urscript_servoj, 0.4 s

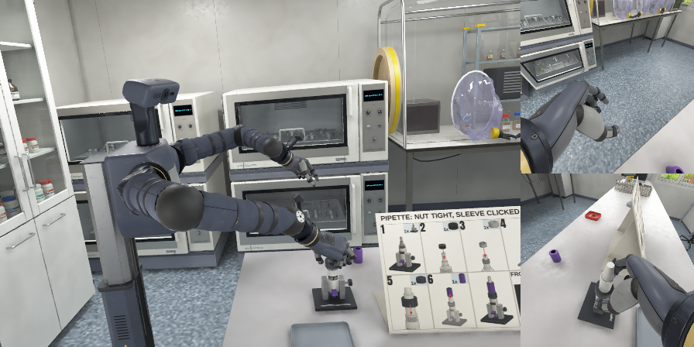R joints 110 64 -130 108 -119 27 -97, 573 -260 1031, 8 46 -88, 99 -17 0, 48, tips 15 15 125, 24 78 125, 6 78 125, -10 41 66, -22 39 59. L joints 97 37 -95 110 47 -98 149, 611 168 1142, 53 -22 -82, -38 -92 0, 32, tips 15 -14 125, 15 -79 126, 6 -44 74, -9 -41 66, -21 -39 59. Torso joints 773. Base. Camera 358 -1232 1554, 3 97 -25, 100 -6 -8
servoj([1.9219, 1.1235, -2.2625, 1.8912, -2.0760, 0.4643, -1.6994]) # right
rq_move(127) # right
set_thumb([0.015, 0.015, 0.125]) # right
set_index([0.024, 0.078, 0.125]) # right
set_middle([0.006, 0.078, 0.125]) # right
set_ring([-0.010, 0.041, 0.066]) # right
set_little([-0.022, 0.039, 0.059]) # right
servoj([1.6879, 0.6503, -1.6504, 1.9201, 0.8126, -1.7093, 2.6078]) # left
rq_move(169) # left
set_thumb([0.015, -0.014, 0.125]) # left
set_index([0.015, -0.079, 0.126]) # left
set_middle([0.006, -0.044, 0.074]) # left
set_ring([-0.009, -0.041, 0.066]) # left
set_little([-0.021, -0.039, 0.059]) # left
set_torso([0.773])
set_base([0.000, 0.000, 0.0000])

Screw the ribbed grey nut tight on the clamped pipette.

servoj([1.9174, 1.1229, -2.2612, 1.8899, -2.0809, 0.4631, -1.6942]) # right
rq_move(155) # right
set_thumb([0.015, 0.020, 0.125]) # right
set_index([0.024, 0.073, 0.125]) # right
set_middle([0.006, 0.073, 0.125]) # right
set_ring([-0.010, 0.041, 0.065]) # right
set_little([-0.021, 0.039, 0.059]) # right
set_little([-0.021, -0.040, 0.058]) # left
set_base([0.000, 0.000, -0.0003])
